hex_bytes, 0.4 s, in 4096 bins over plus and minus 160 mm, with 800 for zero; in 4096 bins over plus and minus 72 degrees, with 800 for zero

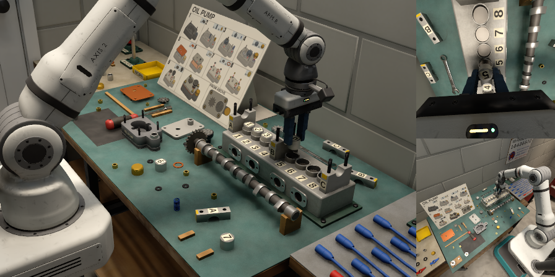R 212 579 1061, 0 100 0, -83 0 -56, 29. Base. Camera 709, 1 48 88, 100 -1 0

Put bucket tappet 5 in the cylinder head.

8027FE896800800800D21800800800
